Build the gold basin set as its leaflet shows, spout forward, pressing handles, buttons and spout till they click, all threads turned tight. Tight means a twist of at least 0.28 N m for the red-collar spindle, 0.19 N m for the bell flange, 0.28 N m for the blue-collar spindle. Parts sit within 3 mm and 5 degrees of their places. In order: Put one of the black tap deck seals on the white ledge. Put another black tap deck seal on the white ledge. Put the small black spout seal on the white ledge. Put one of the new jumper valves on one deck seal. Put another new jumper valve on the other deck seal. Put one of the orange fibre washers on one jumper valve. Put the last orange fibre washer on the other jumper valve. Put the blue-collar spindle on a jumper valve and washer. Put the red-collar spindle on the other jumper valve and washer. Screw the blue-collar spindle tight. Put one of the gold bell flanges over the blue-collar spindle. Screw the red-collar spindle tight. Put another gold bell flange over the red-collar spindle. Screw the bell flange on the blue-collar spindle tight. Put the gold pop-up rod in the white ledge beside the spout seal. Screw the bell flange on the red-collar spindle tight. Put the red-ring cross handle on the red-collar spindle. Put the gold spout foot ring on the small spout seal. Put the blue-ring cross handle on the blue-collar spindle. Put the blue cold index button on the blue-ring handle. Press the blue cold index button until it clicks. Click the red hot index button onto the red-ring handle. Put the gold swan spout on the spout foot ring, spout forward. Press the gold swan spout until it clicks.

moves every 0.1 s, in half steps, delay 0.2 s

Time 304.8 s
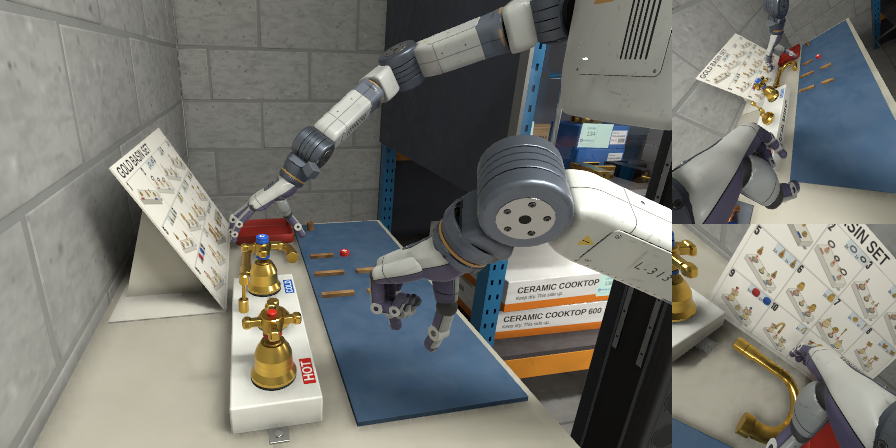C520 R464592468502600498402501480096t515472614i521621614m504622615r488623612l471618591e539502524 L523571358500600500567500426022t515479625i515427625m506457574r490460566l479461560e613548333

hold
R499484516
R500466533
R501446552
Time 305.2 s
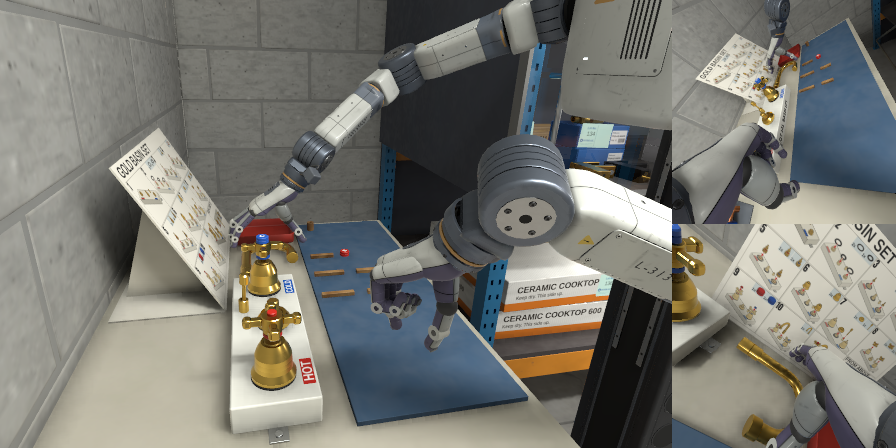C520 R464592468501600498402501480096t515472614i521621614m504622615r488623612l471618591e539502524 L523571358500600500567500426022t515479625i515427625m506457574r490460566l479461560e613548333

R503438562
R504434568
R503436562
R501444552e525460538
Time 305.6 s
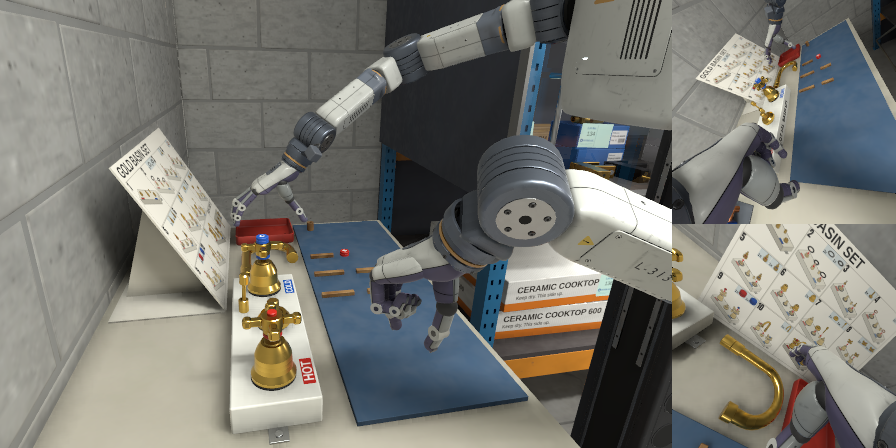C520 R464580480501600498402501480096t515472614i521621614m504622615r488623612l471618591e543494534 L523571358500600500567500426022t515479625i515427625m506457574r490460566l479461560e613548333

R502458540e520466529
R501478523
hold
hold
